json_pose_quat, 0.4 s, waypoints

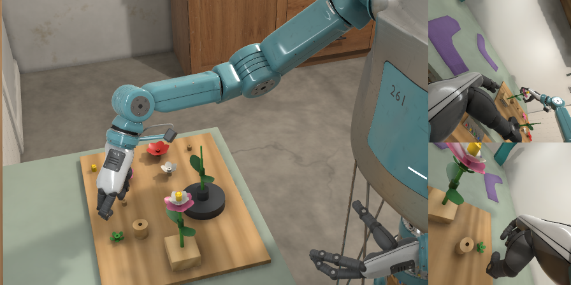R 618 -263 92, 10 -11 -99, 70 71 -1, 20, tips 17 22 106, 17 71 108, 6 43 74. L 303 54 180, 31 -95 2, -88 -27 40, 96, tips 15 12 123, 21 -106 124, 4 -106 125. Camera 787 598 924, -33 -72 -62, -90 43 -1
{"right": {"position": [0.618, -0.263, 0.092], "rotation": [0.067, 0.378, 0.923, -0.032], "gripper": 0.020, "thumb": [0.017, 0.022, 0.106], "index": [0.017, 0.071, 0.108], "middle": [0.006, 0.043, 0.074]}, "left": {"position": [0.303, 0.054, 0.180], "rotation": [0.529, 0.638, -0.288, 0.479], "gripper": 0.096, "thumb": [0.015, 0.012, 0.123], "index": [0.021, -0.106, 0.124], "middle": [0.004, -0.106, 0.125]}}

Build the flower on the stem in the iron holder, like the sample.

{"right": {"position": [0.632, -0.257, 0.017], "rotation": [0.074, 0.365, 0.928, -0.029], "index": [0.016, 0.071, 0.108]}, "left": {"rotation": [0.530, 0.638, -0.289, 0.479]}}
